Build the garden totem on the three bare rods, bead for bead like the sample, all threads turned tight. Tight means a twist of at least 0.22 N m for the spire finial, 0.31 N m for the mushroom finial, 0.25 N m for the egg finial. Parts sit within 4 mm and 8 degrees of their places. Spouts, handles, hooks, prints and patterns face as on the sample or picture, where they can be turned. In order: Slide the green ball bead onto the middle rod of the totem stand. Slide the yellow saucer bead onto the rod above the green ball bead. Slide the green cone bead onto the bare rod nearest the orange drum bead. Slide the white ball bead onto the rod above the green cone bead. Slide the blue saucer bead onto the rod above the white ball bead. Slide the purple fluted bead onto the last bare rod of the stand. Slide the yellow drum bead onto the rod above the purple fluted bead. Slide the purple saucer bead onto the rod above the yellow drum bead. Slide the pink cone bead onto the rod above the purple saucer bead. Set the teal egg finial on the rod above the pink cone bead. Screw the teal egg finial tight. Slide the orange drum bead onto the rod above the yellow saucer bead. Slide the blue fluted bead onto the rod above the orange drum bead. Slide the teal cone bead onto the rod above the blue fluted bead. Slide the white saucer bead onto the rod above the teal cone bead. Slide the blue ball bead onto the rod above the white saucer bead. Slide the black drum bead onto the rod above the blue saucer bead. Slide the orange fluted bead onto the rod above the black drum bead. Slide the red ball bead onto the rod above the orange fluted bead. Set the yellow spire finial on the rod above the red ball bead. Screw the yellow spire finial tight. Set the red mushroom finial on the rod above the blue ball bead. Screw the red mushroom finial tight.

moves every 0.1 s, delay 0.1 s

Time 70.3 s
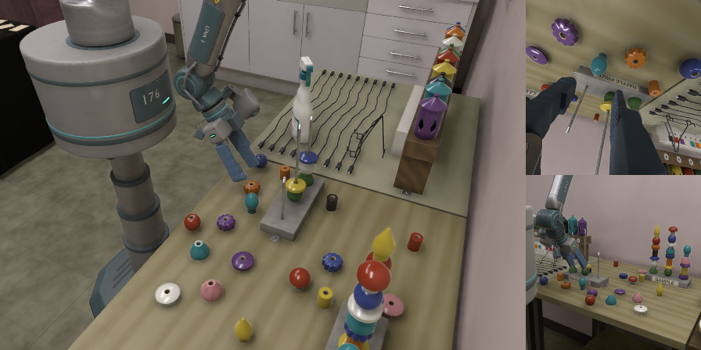C538 R495656453552583479539499592058e489512453

R459516471499510499500
R465518473498510499500
R479518480
R492515487499503500500
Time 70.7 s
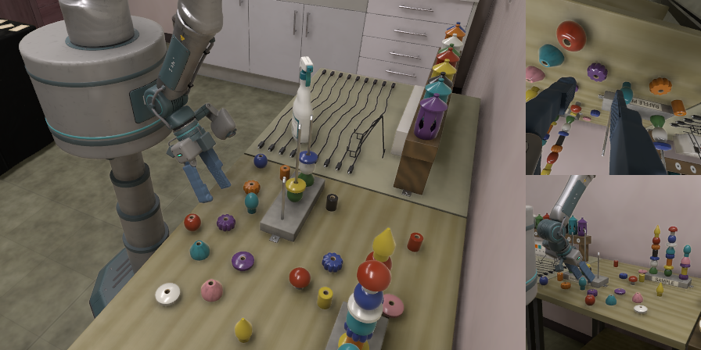C538 R478664441549582471551500586058e479525432

R498508495
R500502500
hold
hold
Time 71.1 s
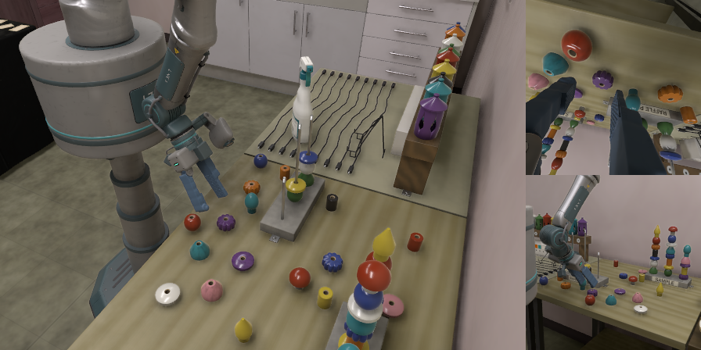C538 R477667438549582470552500585058e476530428

R499499501
hold
hold
R499499502
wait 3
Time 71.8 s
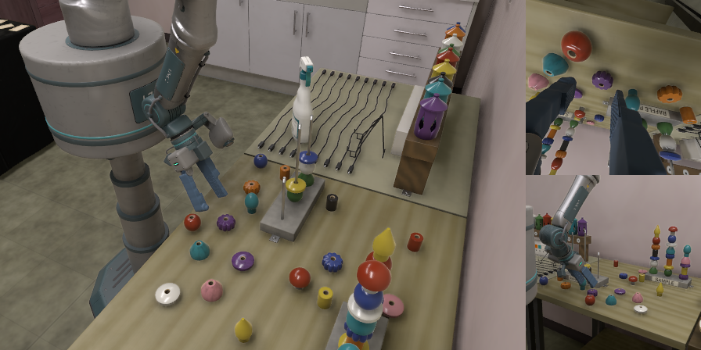C538 R477667438549582470552500585058e476530428

R504506498
R508513494
R513521491
R515526490
